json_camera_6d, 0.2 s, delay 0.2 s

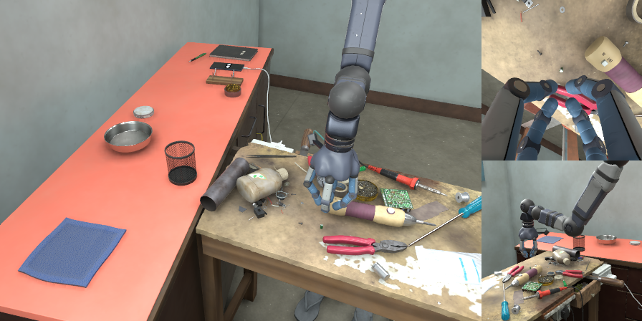R 199 95 855, -2 84 54, 92 23 -32, 21, tips 0 -19 146, 18 0 146, 0 18 146, -18 0 146. Base. Camera 667, 0 -81 -59
{"arm": {"position": [0.199, 0.095, 0.855], "rotation": [0.391, -0.492, 0.778, 0.920, 0.226, -0.320], "gripper": 0.021, "thumb": [0.000, -0.019, 0.146], "index": [0.018, 0.000, 0.146], "middle": [0.000, 0.018, 0.146], "ring": [-0.018, 0.000, 0.146]}, "base": [0.000, 0.000, 0.000]}

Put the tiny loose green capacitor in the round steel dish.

{"arm": {"position": [0.199, 0.104, 0.862], "rotation": [0.391, -0.491, 0.778, 0.920, 0.226, -0.320], "gripper": 0.021, "thumb": [0.000, -0.018, 0.146], "index": [0.019, 0.000, 0.147], "middle": [0.000, 0.019, 0.147], "ring": [-0.019, 0.000, 0.147]}, "base": [0.000, 0.000, 0.000]}
